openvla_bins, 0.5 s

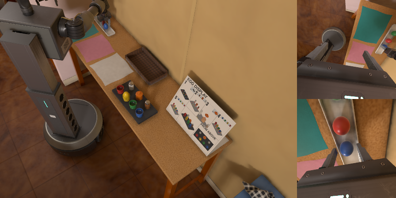R -373 -642 2220, -1 58 82, 84 -43 31, 61. L -729 -675 1862, -1 57 82, 83 -45 33, 110. Camera 1486, 1 -58 -82

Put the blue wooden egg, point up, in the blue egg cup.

128 128 127 128 128 128 119 128 128 128 128 128 128 255
